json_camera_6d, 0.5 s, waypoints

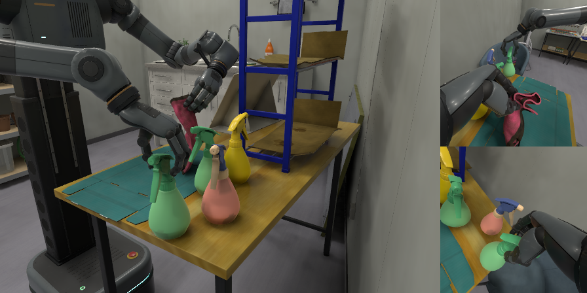R -114 34 640, 2 91 41, 99 5 -15, 39, tips 17 19 123, 26 75 125, 6 75 125, -15 75 121. L -96 -128 940, -63 77 15, -18 -33 93, 2, tips 13 -29 123, 23 -46 123, 6 -47 124, -12 -45 120. Base. Camera 413, -1 -94 -34
{"right": {"position": [-0.114, 0.034, 0.640], "rotation": [0.160, -0.407, 0.899, 0.987, 0.048, -0.154], "gripper": 0.039, "thumb": [0.017, 0.019, 0.123], "index": [0.026, 0.075, 0.125], "middle": [0.006, 0.075, 0.125], "ring": [-0.015, 0.075, 0.121]}, "left": {"position": [-0.096, -0.128, 0.940], "rotation": [-0.758, -0.553, -0.346, -0.184, -0.327, 0.927], "gripper": 0.002, "thumb": [0.013, -0.029, 0.123], "index": [0.023, -0.046, 0.123], "middle": [0.006, -0.047, 0.124], "ring": [-0.012, -0.045, 0.120]}, "base": [0.000, 0.000, 0.000]}

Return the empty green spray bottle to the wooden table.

{"right": {"position": [-0.115, 0.012, 0.632], "rotation": [0.160, -0.406, 0.899, 0.987, 0.048, -0.154], "gripper": 0.040, "thumb": [0.017, 0.019, 0.123], "index": [0.026, 0.075, 0.125], "middle": [0.006, 0.075, 0.124], "ring": [-0.015, 0.075, 0.121]}, "left": {"position": [-0.096, -0.128, 0.940], "rotation": [-0.758, -0.553, -0.346, -0.184, -0.328, 0.927], "gripper": 0.000, "thumb": [0.018, -0.046, 0.118], "index": [0.022, -0.038, 0.120], "middle": [0.006, -0.043, 0.122], "ring": [-0.012, -0.045, 0.120]}, "base": [0.000, 0.000, 0.000]}
